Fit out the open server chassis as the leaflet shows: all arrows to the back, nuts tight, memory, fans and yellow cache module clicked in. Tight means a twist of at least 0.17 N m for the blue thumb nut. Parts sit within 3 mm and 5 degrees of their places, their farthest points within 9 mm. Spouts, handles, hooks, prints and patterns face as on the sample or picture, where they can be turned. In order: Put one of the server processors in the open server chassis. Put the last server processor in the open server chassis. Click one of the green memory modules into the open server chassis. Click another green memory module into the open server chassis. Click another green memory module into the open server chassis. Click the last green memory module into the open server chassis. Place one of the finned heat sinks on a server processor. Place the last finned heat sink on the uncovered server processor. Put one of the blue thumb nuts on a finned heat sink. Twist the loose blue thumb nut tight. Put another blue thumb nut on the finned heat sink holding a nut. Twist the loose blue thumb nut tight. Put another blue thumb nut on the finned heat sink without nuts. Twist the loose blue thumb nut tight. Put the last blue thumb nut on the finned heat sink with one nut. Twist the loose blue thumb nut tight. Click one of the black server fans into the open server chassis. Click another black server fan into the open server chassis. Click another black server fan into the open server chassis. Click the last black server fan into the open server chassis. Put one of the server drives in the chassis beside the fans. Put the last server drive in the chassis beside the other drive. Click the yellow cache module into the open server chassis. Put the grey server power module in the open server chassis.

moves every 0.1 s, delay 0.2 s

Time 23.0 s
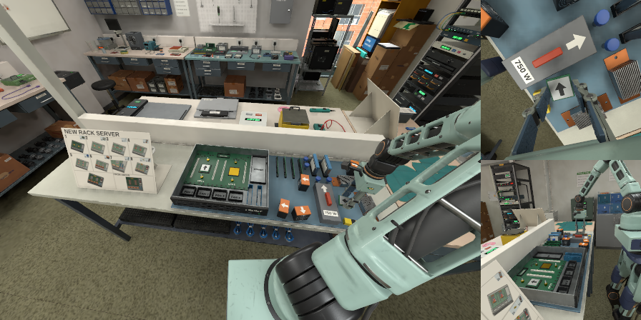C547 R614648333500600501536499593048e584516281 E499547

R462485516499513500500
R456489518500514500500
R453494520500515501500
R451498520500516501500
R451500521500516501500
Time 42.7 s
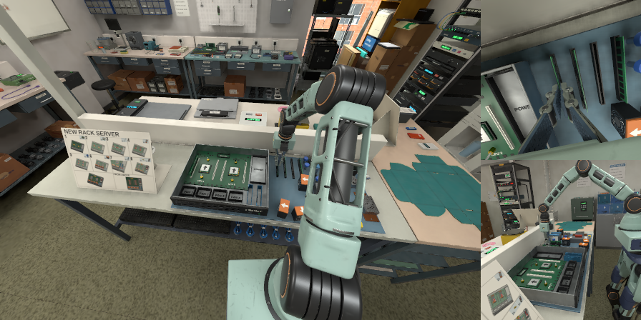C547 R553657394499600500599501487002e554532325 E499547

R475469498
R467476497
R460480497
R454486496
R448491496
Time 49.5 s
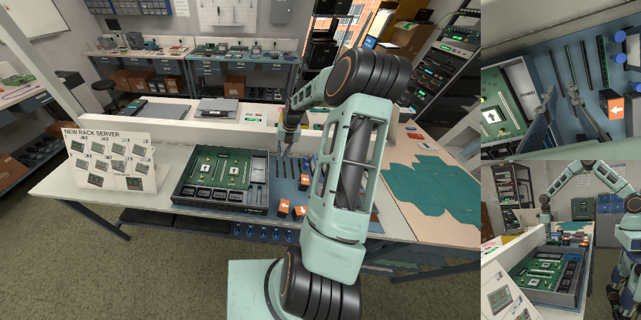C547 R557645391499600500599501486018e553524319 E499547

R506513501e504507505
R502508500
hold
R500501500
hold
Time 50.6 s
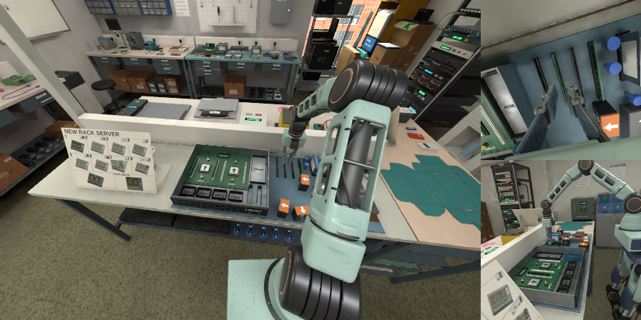C547 R564653392499600500599501486018e559530323 E499547

R500509500
R500505500
hold
hold
R500500500500500500482
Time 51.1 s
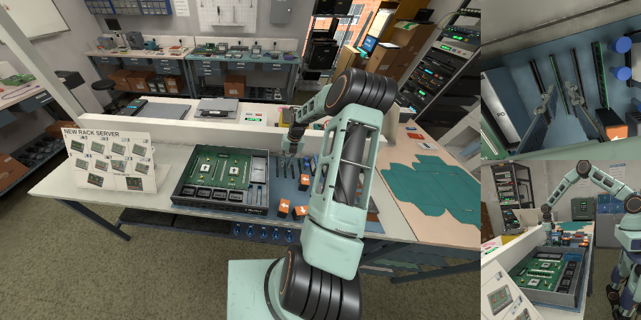C547 R564660393499600500599501487018e559534325 E499547

hold
hold
hold
hold
hold
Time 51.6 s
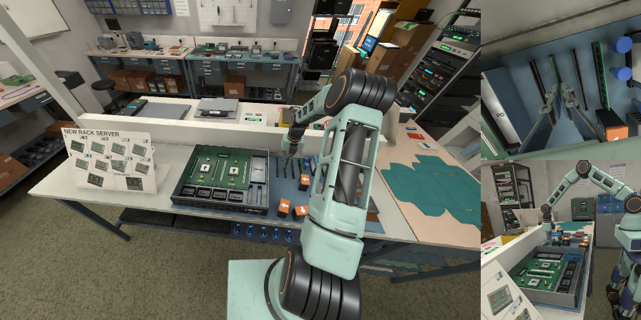C547 R564660393499600500599501487003e559534325 E499547

hold
hold
R500493500
R499485500
R494474500
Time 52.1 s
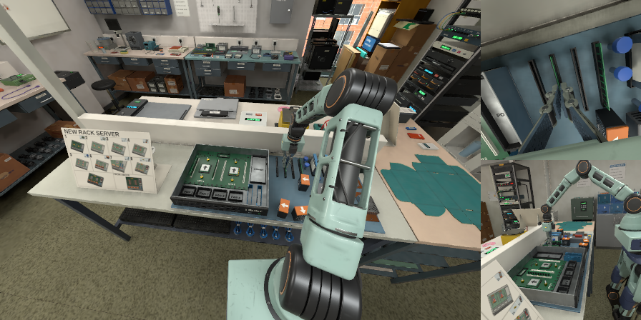C547 R564660393499600500599501487002e559534325 E499547

R489467499
R482466498
R476470497
R468475497
R461480497
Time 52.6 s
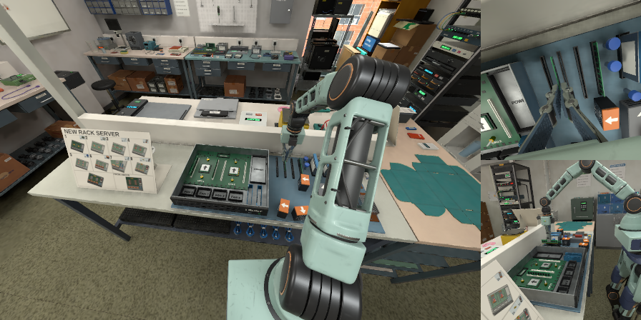C547 R559646392499600500599501487002e556527320 E499547

R453486497
R449491496
R446496496
R445498496
R445500496
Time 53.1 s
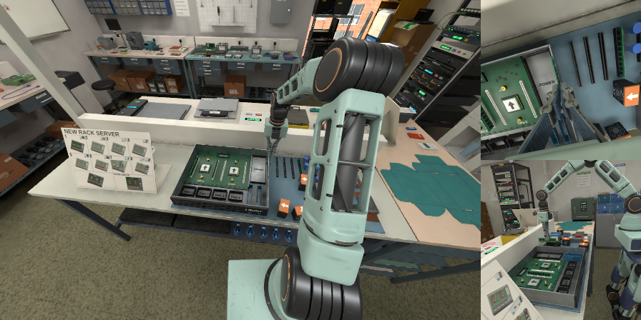C547 R537637391500600500599500487002e545520317 E499547

R444501495e479502503
R445502495e479504505
R446504496e477506505
R447508496e475508507
R451513496e476511508
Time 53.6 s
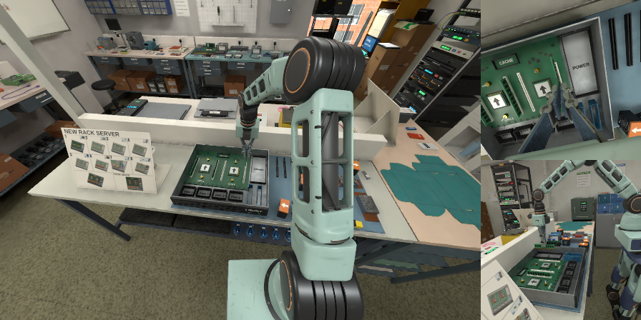C547 R507637388500600500599500487002e532521318 E499547

R459518497e479513509
R468523497e482515510
R478525498e486514510
R486526499e490513509
R494520500e495510507
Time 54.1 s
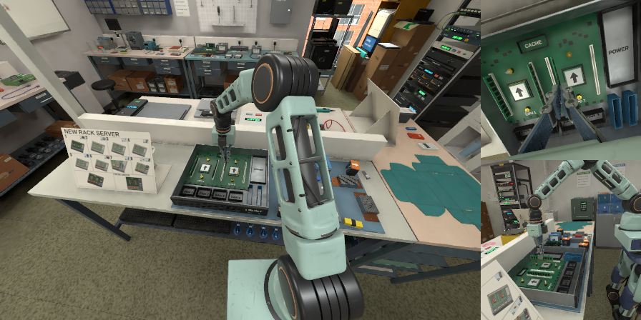C547 R483645387500600499599500487002e520528323 E499547

R498513500e498506504
R500505500e500502502
Re500501500
hold
hold
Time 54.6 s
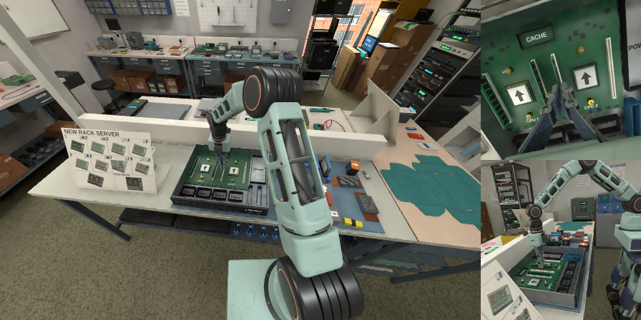C547 R479654386499600499599501487002e517532326 E499547

hold
hold
R500504500
R501509500
R501513500
R500513500
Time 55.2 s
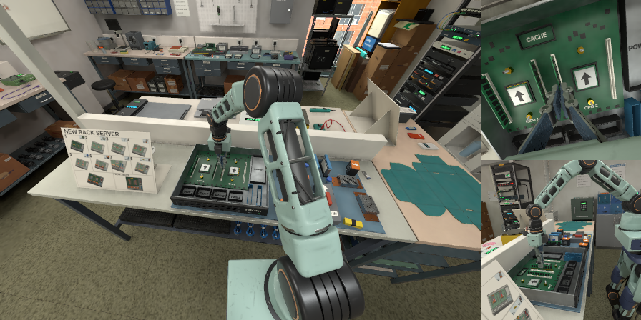C547 R479654386499600499599501487002e517532326 E499547

R500517500
R500522500
R500524500
R500525500
R500524500
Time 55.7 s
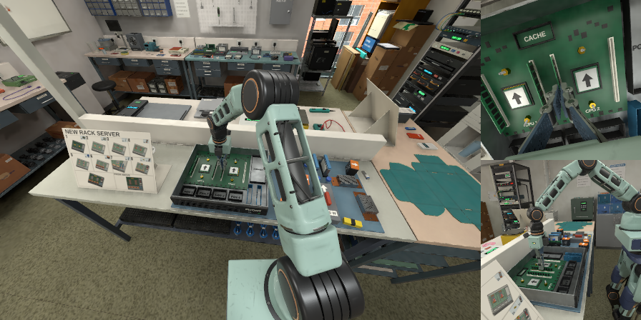C547 R479657388499600501599501487002e515534329 E499547

hold
hold
R500521500
R500516500
R500510500
R500505500
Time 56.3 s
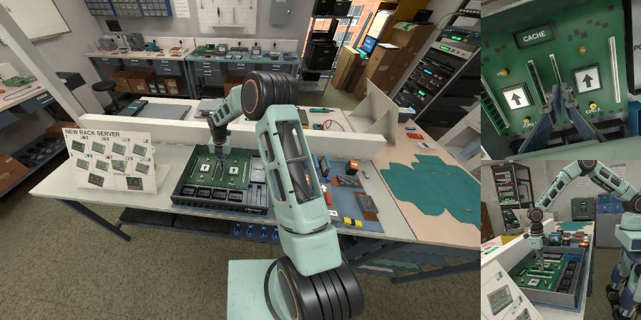C547 R479657388499600500599501487002e515535329 E499547

R500501500
R500499500
R500498500
hold
hold
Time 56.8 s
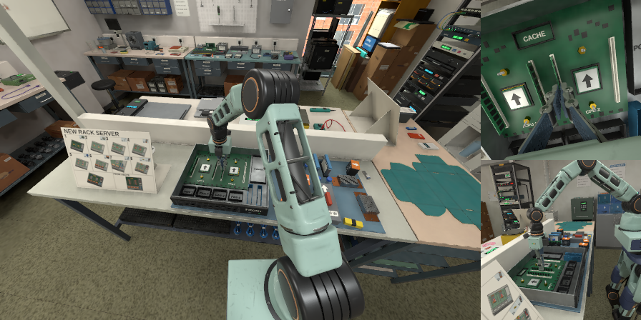C547 R480657386499600500599501487002e516534327 E499547

R500498500499500500510
R500498500499500500504
R500496500
R500492500
R503484500
R509477500
